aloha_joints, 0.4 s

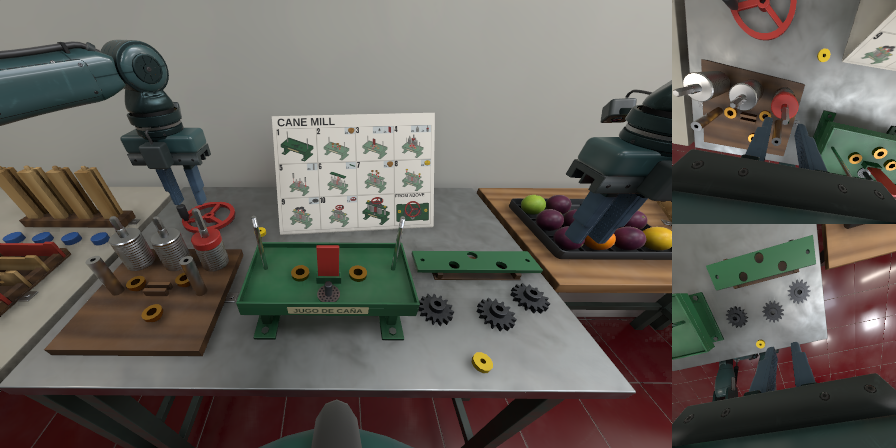R joints 108 70 -83 110 -75 111 -136, 384 -336 211, 0 0 -100, -1 -100 0, 21. L joints 114 43 -107 79 108 -93 34, 530 275 175, -1 -1 -100, 0 -100 1, 32. Torso joints 292. Base. Head 0 38. Camera 116 0 432, 79 0 -61, 0 -100 0
[1.990, 0.751, -1.864, 1.375, 1.877, -1.631, 0.588, 0.29, 1.892, 1.222, -1.442, 1.923, -1.308, 1.932, -2.378, 0.19, 0.292, 0.000, 0.000, 0.000, 0.002, 0.660]

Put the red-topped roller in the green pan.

[1.954, 0.760, -1.866, 1.397, 1.854, -1.595, 0.582, 0.29, 1.892, 1.222, -1.442, 1.923, -1.308, 1.932, -2.378, 0.19, 0.292, 0.000, 0.000, 0.000, 0.000, 0.660]
